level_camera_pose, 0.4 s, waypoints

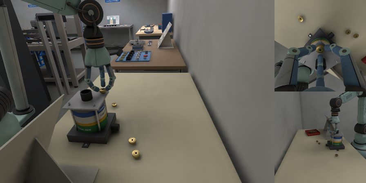R -145 253 529, -1 100 -1, 11 -1 -99, 27, tips 0 -22 146, 19 11 146, -19 11 146. Base. Camera 431, -2 47 88, 100 5 0
R464563382499600499511499401027t500500500i500500500m500500500 B500500500

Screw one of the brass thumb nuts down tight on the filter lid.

R464565382500600500584500446031t500499500i502501501m499501500
